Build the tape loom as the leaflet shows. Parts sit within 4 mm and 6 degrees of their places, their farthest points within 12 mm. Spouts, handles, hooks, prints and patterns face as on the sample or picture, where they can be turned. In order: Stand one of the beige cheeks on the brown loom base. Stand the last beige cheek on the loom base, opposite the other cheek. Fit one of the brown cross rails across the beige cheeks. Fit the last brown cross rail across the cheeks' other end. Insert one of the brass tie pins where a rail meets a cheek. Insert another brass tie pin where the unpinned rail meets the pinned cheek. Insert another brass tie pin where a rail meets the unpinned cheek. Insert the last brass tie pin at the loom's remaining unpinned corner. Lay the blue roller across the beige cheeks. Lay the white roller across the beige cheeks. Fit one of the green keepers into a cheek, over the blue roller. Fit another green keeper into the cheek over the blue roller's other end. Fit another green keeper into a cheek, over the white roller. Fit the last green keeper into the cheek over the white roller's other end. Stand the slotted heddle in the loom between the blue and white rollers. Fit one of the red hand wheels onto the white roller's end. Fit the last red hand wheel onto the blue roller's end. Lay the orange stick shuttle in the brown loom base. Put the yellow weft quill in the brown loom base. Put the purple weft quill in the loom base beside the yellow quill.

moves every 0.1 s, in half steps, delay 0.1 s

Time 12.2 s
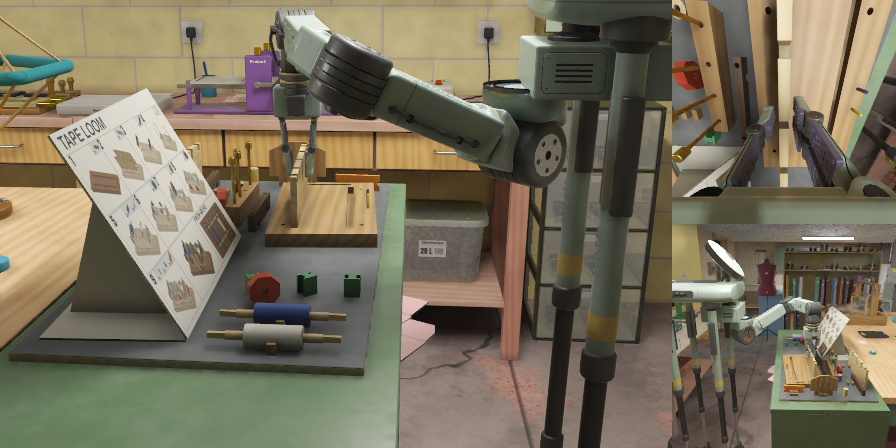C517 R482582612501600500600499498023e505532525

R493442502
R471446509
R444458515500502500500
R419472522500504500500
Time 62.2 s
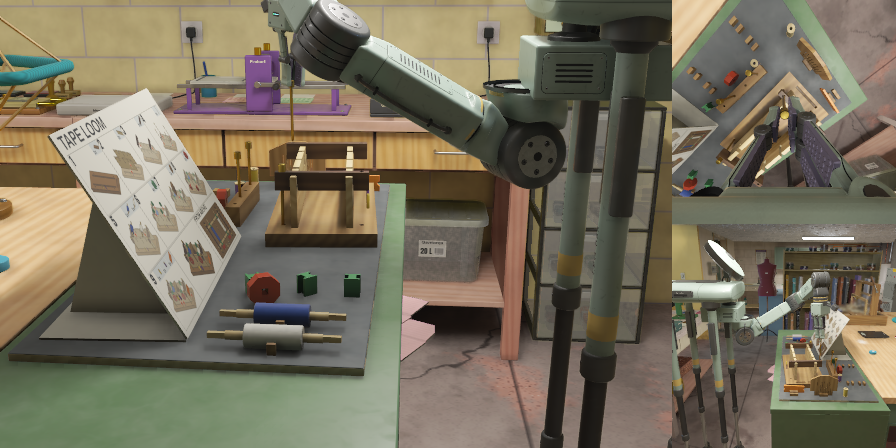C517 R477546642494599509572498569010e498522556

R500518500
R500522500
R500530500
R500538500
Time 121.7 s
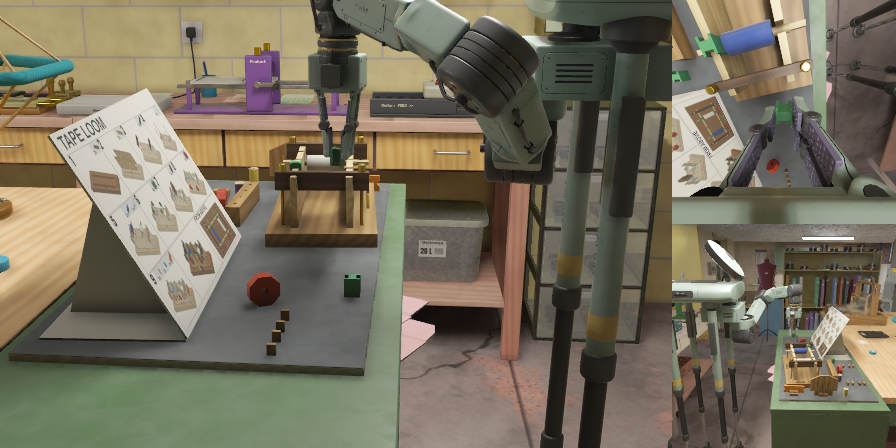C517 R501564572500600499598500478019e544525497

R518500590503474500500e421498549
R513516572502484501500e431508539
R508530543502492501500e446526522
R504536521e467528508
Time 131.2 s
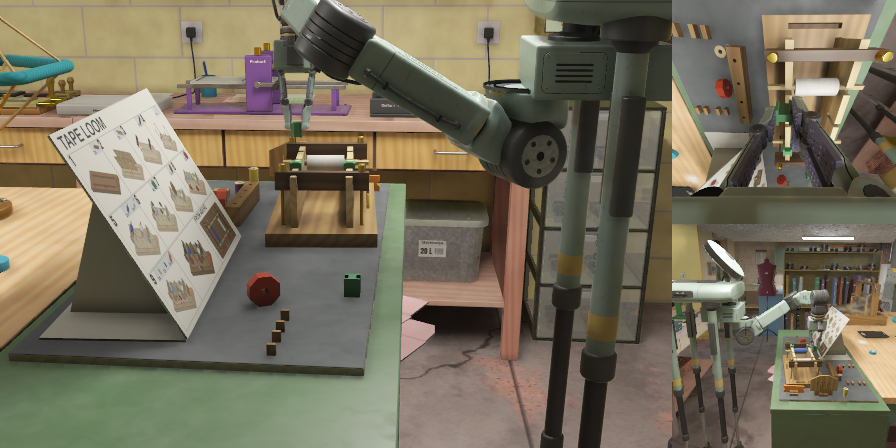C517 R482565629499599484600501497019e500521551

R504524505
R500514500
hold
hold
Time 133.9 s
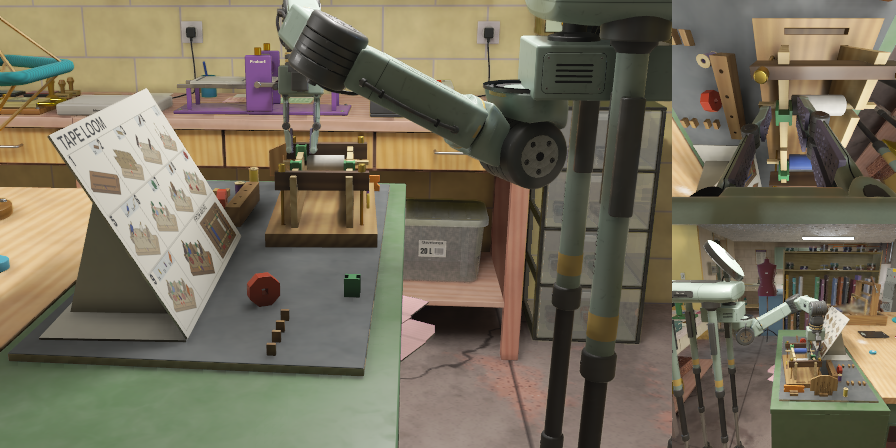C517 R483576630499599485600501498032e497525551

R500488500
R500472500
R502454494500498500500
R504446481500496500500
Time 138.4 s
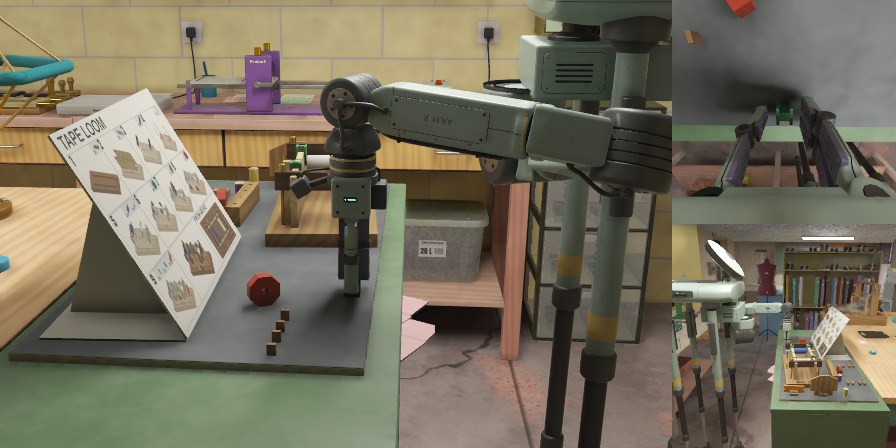C517 R506600516500600500508500600042e590549483

R500500500
R500500500500500500500
hold
hold
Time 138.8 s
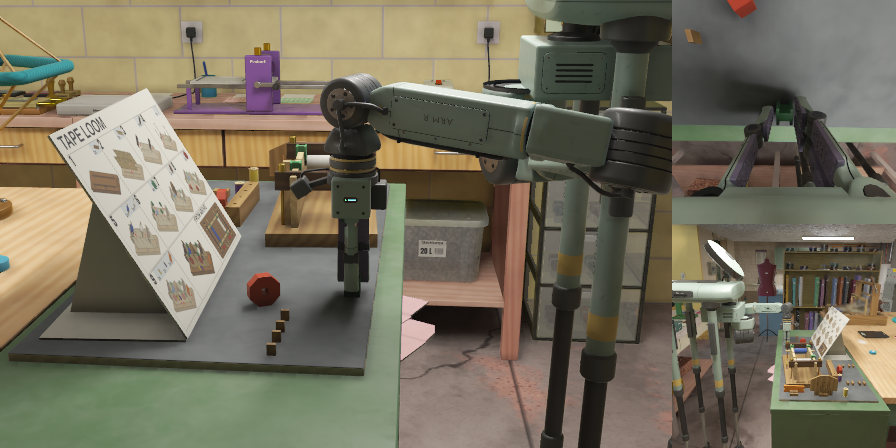C517 R506600516500600500508500600023e590549483

hold
hold
hold
R500498500
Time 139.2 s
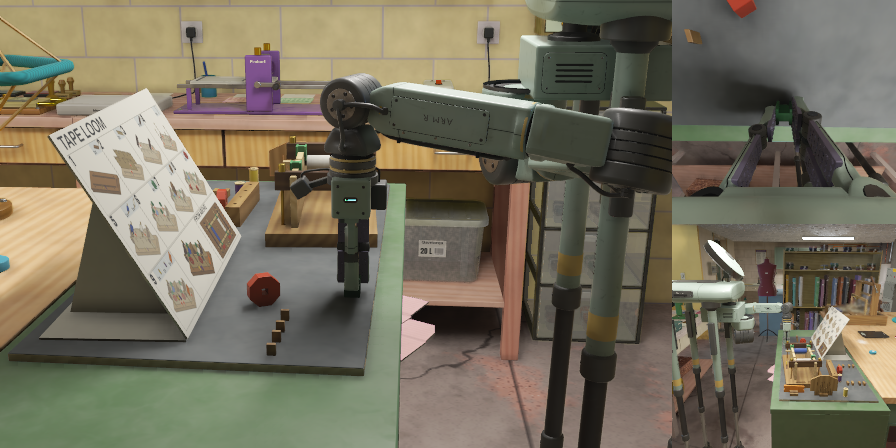C517 R506600516500600500508500600019e590549483

R500486500
R499468502
R500444507500504500500
R500424517500510500500
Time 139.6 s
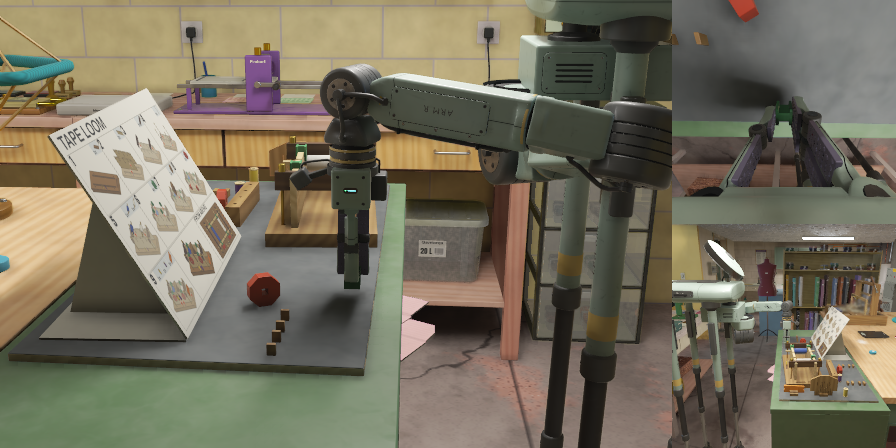C517 R506595516500600500508500600019e590548483

R501416536500520500500
R500420557501528498500
R499432574501536498500
R501442586500540500500
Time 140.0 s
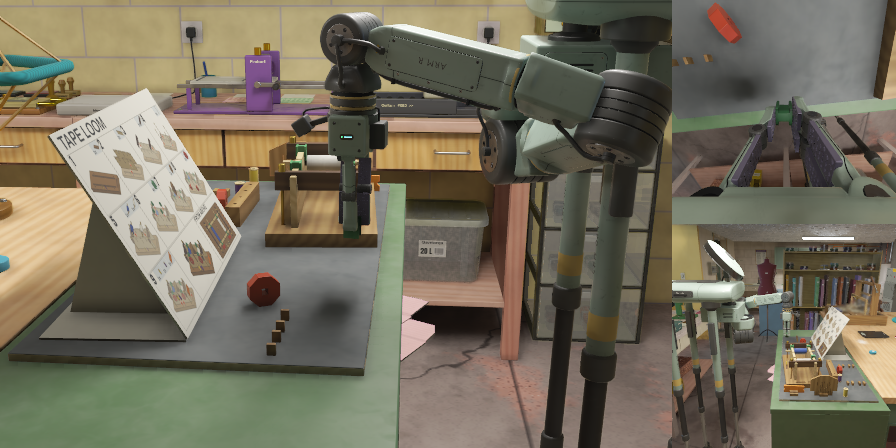C517 R506578525500600500524500597019e586540485

R501454593500540500500
R501462596501538498500
R500470597501538498500
R500474600503540500500
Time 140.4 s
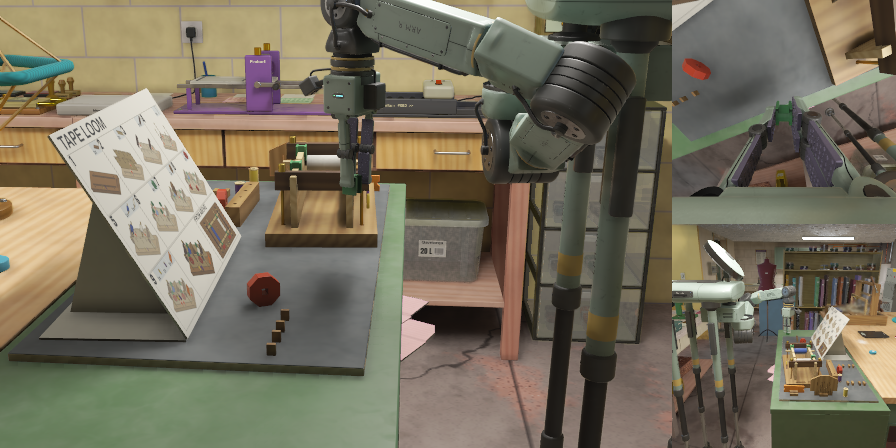C517 R506569545500600499551501586019e573532487

R499478602503540500500e410484520
R499480602501540498500e392496524
R499484602500538500500e395490534
R500486604502540501500
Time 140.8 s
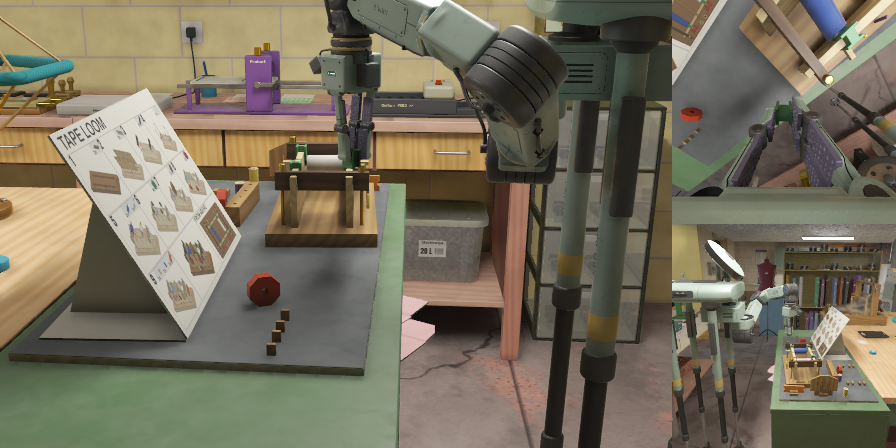C517 R506564566500600499574500567019e554528492

R501486606502540501500
R501486603501540498500
R500486604501538498500e396494570
R499488602503538500500e397504575
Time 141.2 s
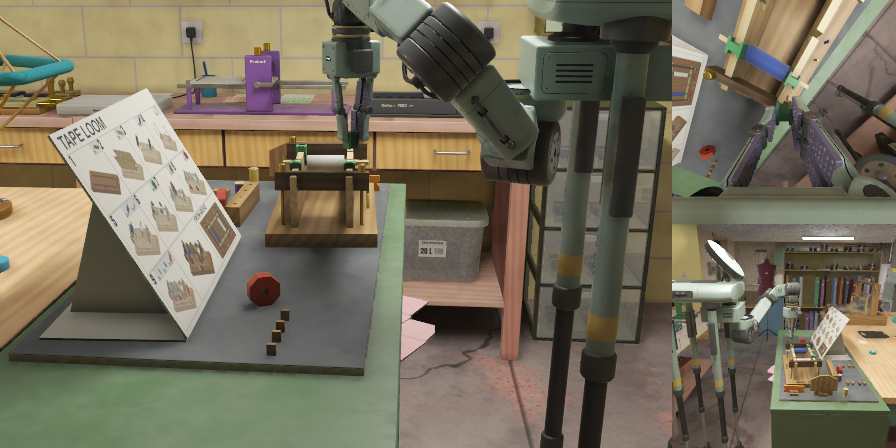C517 R506561588500600499590500543019e535522503

R500490604502540501500e408498584
R500492604502540501500e409506592
R501498606502538501500e414510598
R499508602502534501500
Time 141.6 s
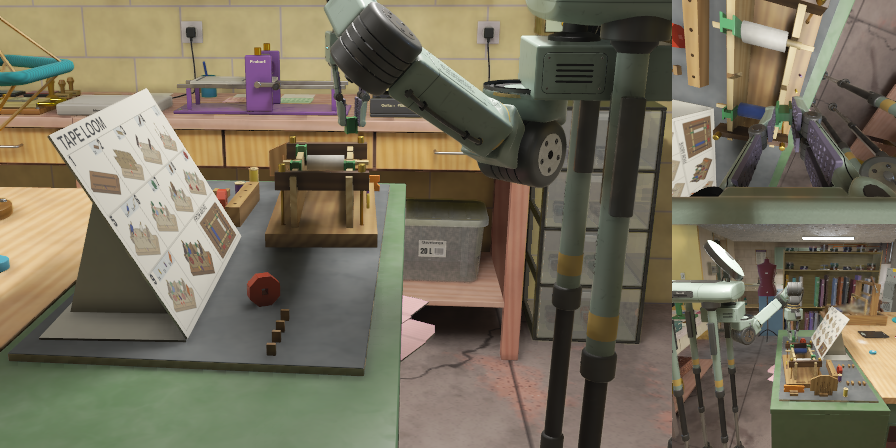C517 R506559610500600500599500516019e514522521

R500522590502526501500
R501534573502518501500
R499540544e469526539
R498538519e468544519
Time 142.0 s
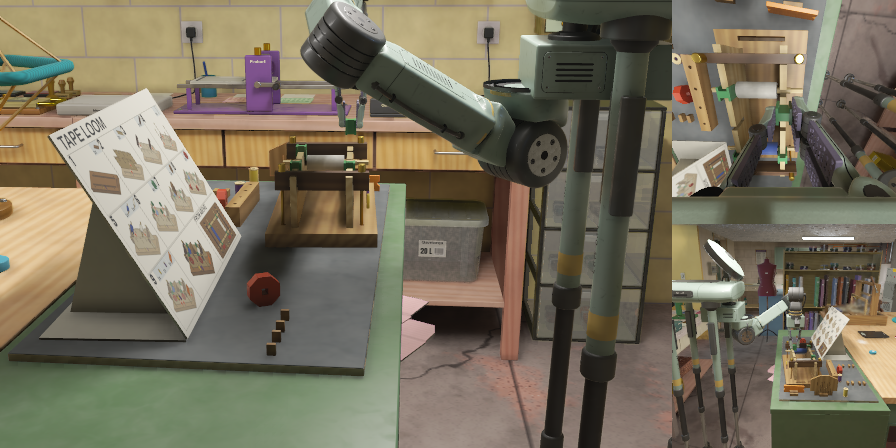C517 R506564628500600499600500498019e503522539

R499528504e479536504
R500516500
R500506500
R498502499
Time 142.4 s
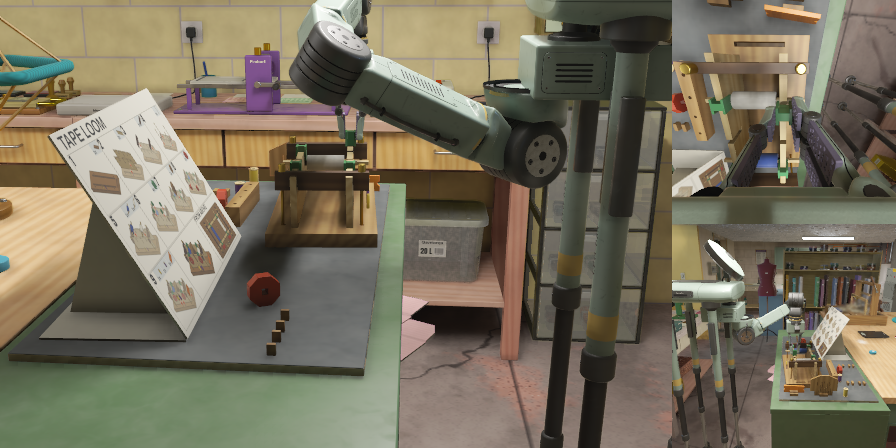C517 R506569629500600500600500498019e498529542

hold
hold
hold
R500504500
R500508500
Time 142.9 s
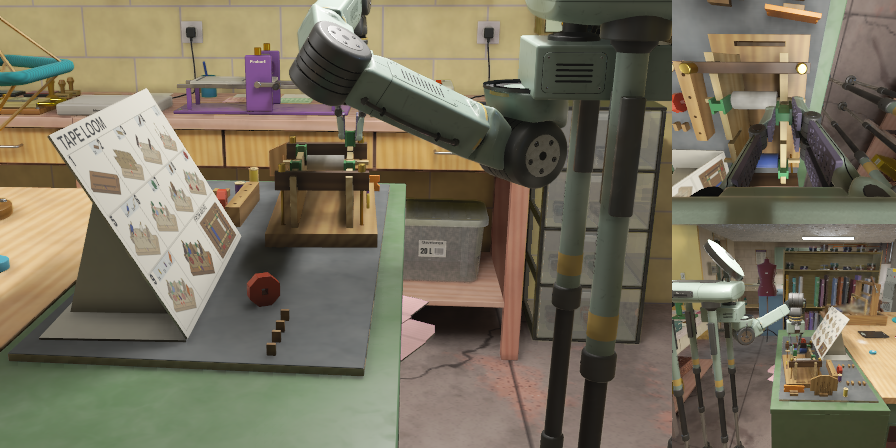C517 R506569629500600500600500499019e498529542

R500510500
R500512500
R500514500
R500514500
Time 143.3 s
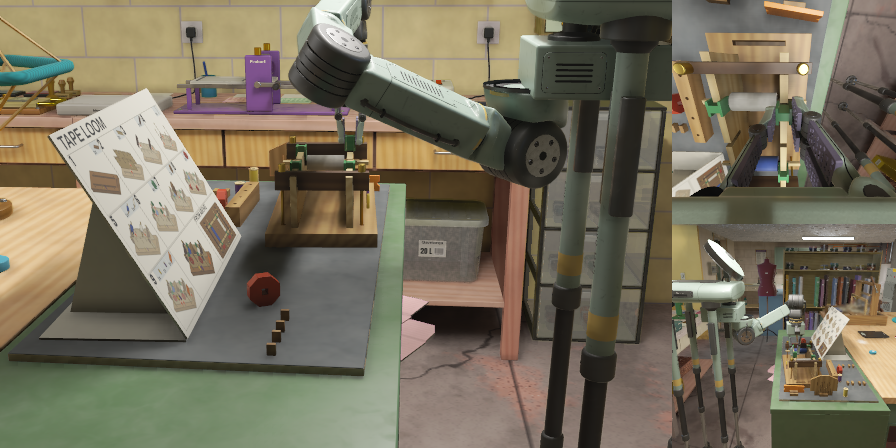C517 R506572629500600500600500499019e498530542

R500514500
R500516500
R500518500
R500520500
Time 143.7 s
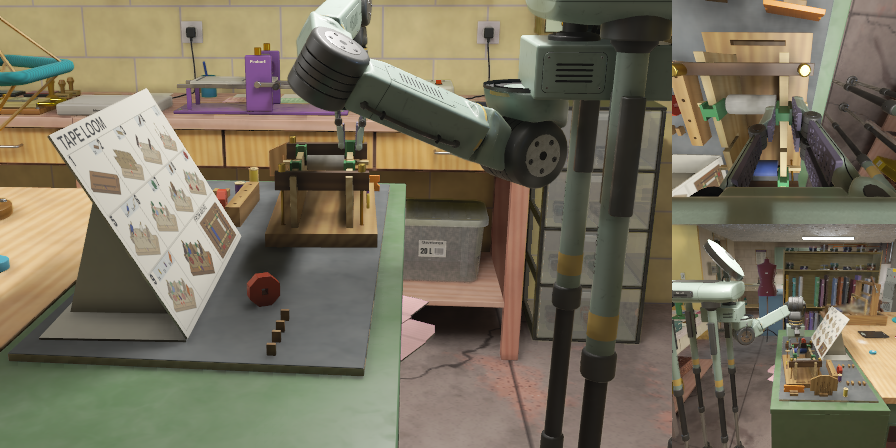C517 R506574629500600500600500499019e497531541

R500520500
R500516500
R500512500
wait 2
R500506500
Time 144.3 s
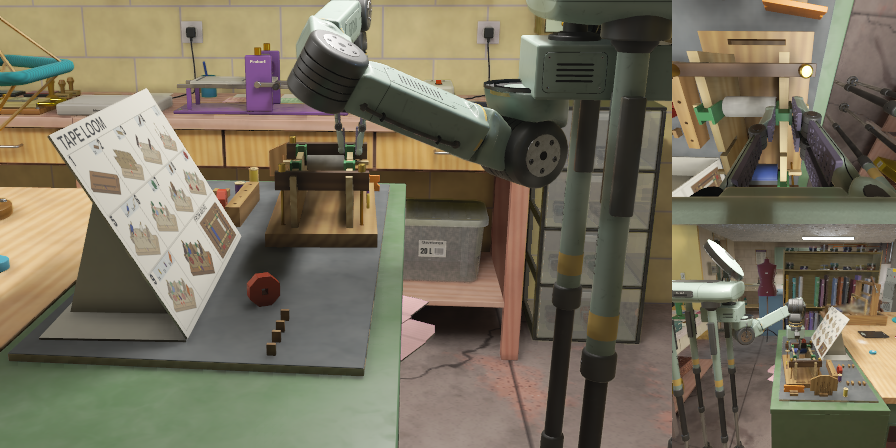C517 R506576629500600500600500499019e497532541

R498502499500500500513
hold
R500500500
hold
R500496500
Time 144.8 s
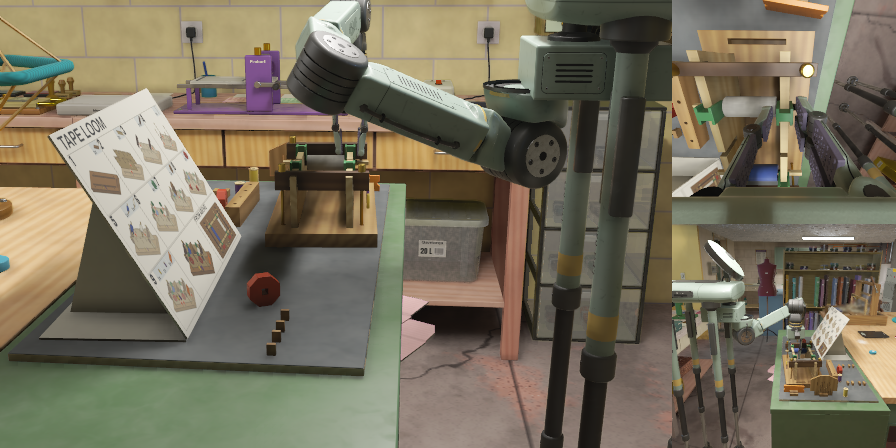C517 R506576629500600500600500499032e497532541

R500486500
R499472502
R494460508500492500500
R488456516500482500500
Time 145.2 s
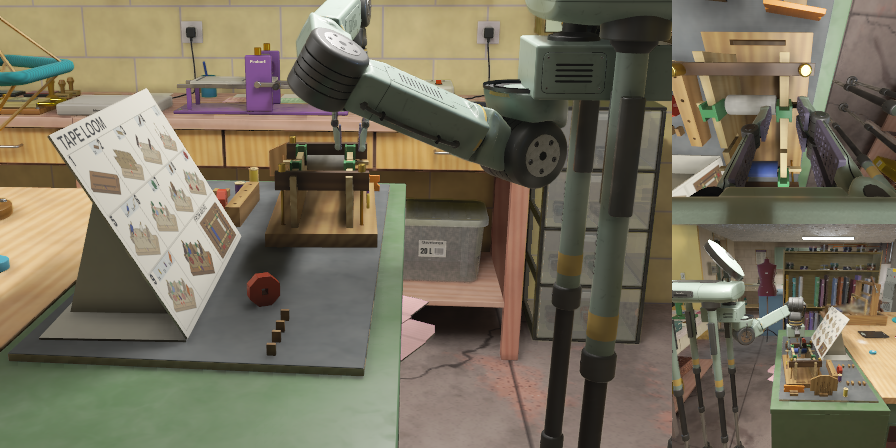C517 R506573629500600500600500499032e498531541

R482466527500472500500
R479480532500466500500
R477490535500462500500e490500537
R475494536500460500497e483510540
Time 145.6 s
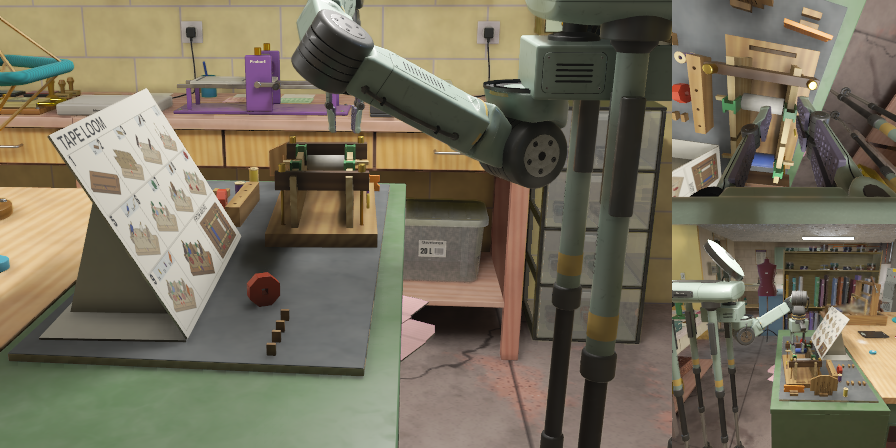C517 R503566634500600500599500517032e499525546

R475498536500460500500e491498536
R477498535500462500500e499488532
R477500535502462501500e491506536
R475502536502460501500e487514538
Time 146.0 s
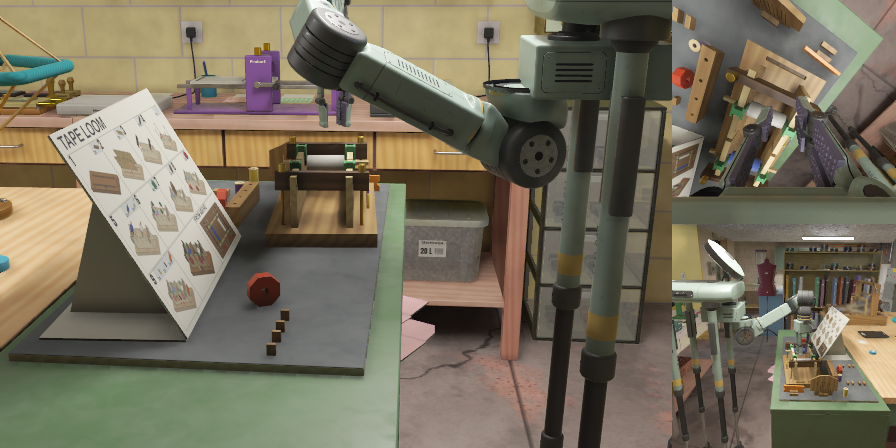C517 R497565642500600500589500545029e497525554

R475502536500460500500e493504537
R478502536500462500500
R478502536502462501500
R475504536502462501500e495504536
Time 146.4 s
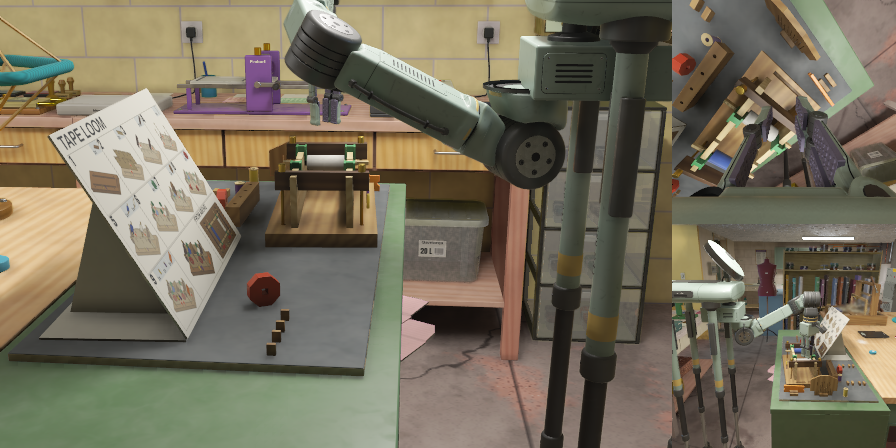C517 R492565650501600500573500568029e495525562

R477504535499462502500e489518539
R477506535500462500500e491512538
R475506536500460500500e499500534
R477508535500460500500e504496535
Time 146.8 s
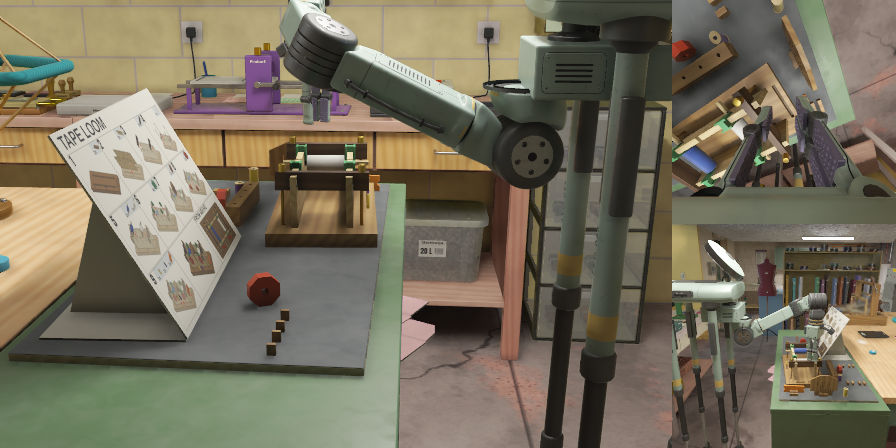C517 R487566657500600500551500586029e494527570

R477508535502460501500
R477512535502462501500
R477516535499464502500
R477522535499466502500
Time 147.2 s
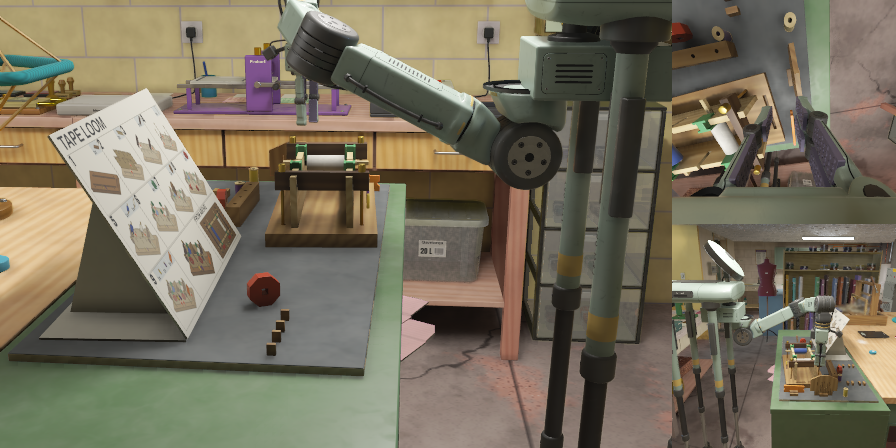C517 R482568665501600500523500597029e495526577

R481530528502478501500
R488534519502490501500
R495526506
R500514503
